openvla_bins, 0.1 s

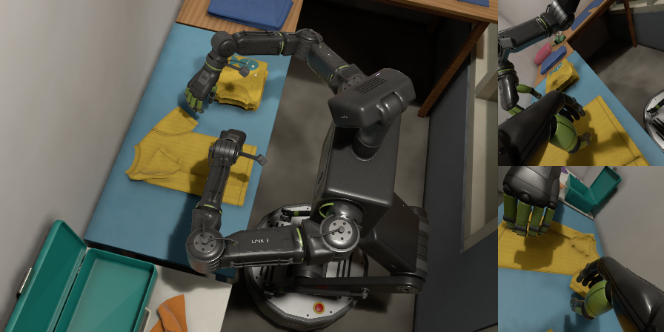R -144 -201 1636, -6 46 88, -65 66 -39, 32, tips 15 23 124, 21 70 125, 4 70 125, -12 71 122, -28 72 109. L -41 -38 1571, -9 44 89, -25 86 -45, 32, tips 15 -24 124, 21 -70 126, 4 -70 125, -12 -70 121, -28 -72 109. Base. Camera 2234, 7 -46 -89

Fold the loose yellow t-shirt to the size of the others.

121 127 131 128 129 130 85 128 128 128 128 128 128 128 128 128 128 128 128 128 128 128 133 127 131 127 128 127 84 128 128 128 128 128 128 128 128 128 128 128 128 128 128 128 128 128 128
